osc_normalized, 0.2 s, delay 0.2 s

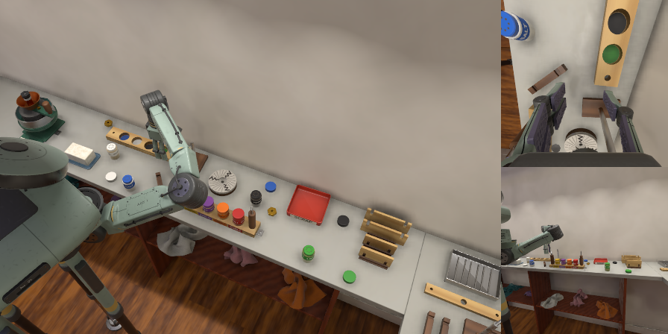R 614 75 122, -1 0 -100, 93 37 -1, 59. Base. Camera 13 -867 1405, 46 39 -80, 64 -77 -1

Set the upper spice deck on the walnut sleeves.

[0.014, 0.291, -0.095, -0.012, -0.004, -0.058, -0.30, 0.000, 0.000, 0.000]
